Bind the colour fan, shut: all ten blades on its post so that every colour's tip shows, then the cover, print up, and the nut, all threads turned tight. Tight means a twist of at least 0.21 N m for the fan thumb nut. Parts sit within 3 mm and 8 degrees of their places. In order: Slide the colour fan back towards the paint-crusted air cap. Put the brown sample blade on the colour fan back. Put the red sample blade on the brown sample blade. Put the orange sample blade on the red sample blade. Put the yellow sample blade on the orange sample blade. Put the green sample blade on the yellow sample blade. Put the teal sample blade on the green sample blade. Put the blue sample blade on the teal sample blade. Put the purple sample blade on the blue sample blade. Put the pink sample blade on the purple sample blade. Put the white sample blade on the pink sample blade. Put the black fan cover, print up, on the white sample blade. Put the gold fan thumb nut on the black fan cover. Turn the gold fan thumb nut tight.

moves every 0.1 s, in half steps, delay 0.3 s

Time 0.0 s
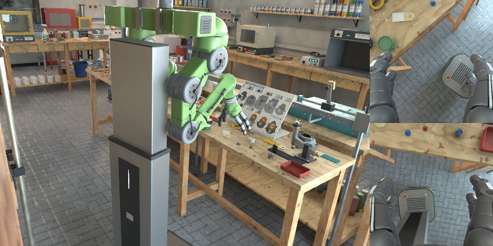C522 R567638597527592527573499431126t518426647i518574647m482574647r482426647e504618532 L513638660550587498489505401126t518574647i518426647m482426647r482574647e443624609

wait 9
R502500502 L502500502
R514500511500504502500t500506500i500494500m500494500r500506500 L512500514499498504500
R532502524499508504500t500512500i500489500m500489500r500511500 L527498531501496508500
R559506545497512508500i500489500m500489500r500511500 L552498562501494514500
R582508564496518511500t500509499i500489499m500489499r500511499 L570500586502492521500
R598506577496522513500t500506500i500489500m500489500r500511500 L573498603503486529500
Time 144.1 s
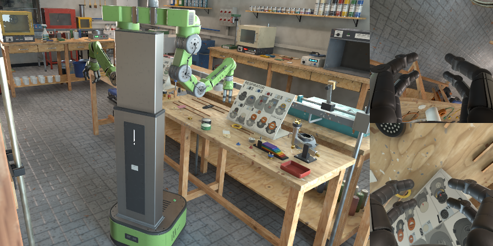C522 R576654755505600503516496599051t519467633i518533633m482534633r482467632e521622703 L336639801477595521409471531044t518530646i518470646m482470647r482530646e399620745

R397524565502474502500
R394524558502474502500
R393526554506474501500
R389526553513474498500
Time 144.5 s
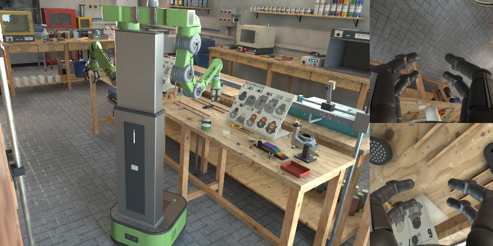C522 R555660771503600504497496600051t519467633i518533633m482534633r482467632e517625706 L336639801477595521409471531044t518530646i518470646m482470647r482530646e399620745

R391524553525476496500
R394522558533476496500
R396522560531476497500
R395520562524476500500
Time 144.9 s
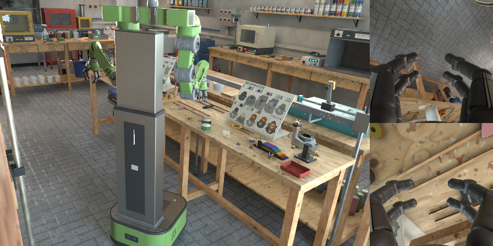C522 R532665783504599513478488597051t519467633i518533633m482534633r482467632e511630705 L336639801477595521409471531044t518530646i518470646m482470647r482530646e399620745

R401520563516478503500
R411518563508480503500
R437520545504486503500
R465522524
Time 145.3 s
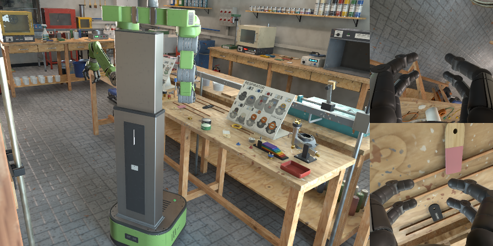C522 R510670797502595530462473589051t519467633i518533633m482534633r482467632e508633705 L336639801477595521409471531044t518530646i518470646m482470647r482530646e399620745

R486514508502498502500
R498504500502498502500
hold
hold
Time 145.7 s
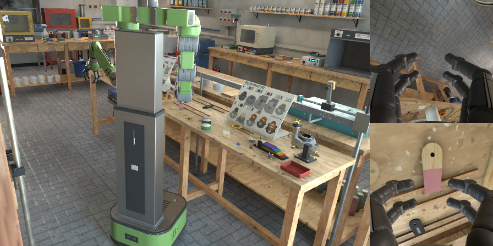C522 R501674804500595530457472586051t519467633i518533633m482534633r482467632e506632710 L336639801477595521409471531044t518530646i518470646m482470647r482530646e399620745

hold
hold
hold
R503498496
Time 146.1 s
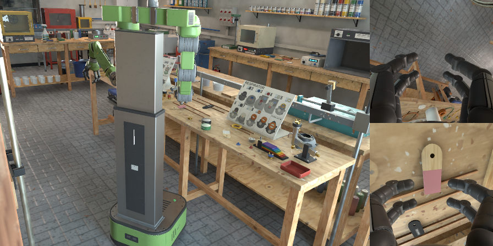C522 R501674804499595531457472586051t519467633i518533633m482534633r482467632e506632710 L336639801477595521409471531044t518530646i518470646m482470647r482530646e399620745

hold
hold
hold
hold
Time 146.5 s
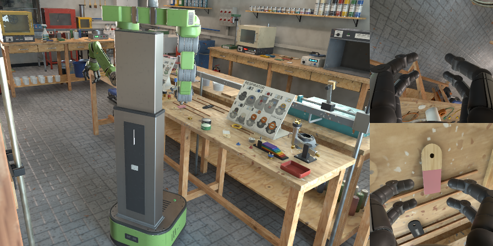C522 R501674804499595531457472586051t519467633i518533633m482534633r482467632e506632709 L336639801477595521409471531044t518530646i518470646m482470647r482530646e399620745

R501506504494500497500
R504512511487502496500
R505520517477502494500
R504526521471502491500
R504528521471502491500
